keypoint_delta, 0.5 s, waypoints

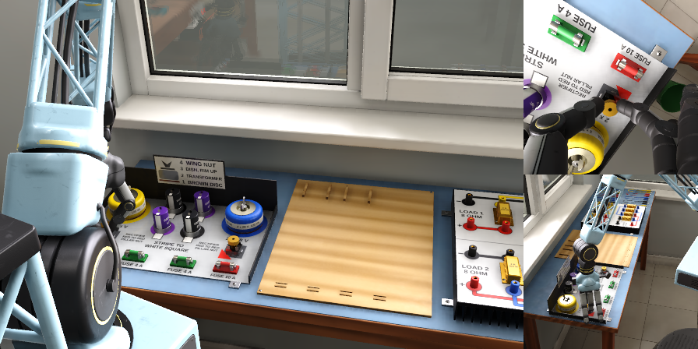R -386 802 1131, -5 100 -3, -98 -6 -21, 15, tips 0 -21 175, 30 107 171, 0 18 177, -30 100 175. Base. Camera 841, -2 52 85, 100 4 0

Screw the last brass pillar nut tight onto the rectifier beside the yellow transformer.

R499498503505499504496499502t500499500i500500500m500501500r500500500 B500500500
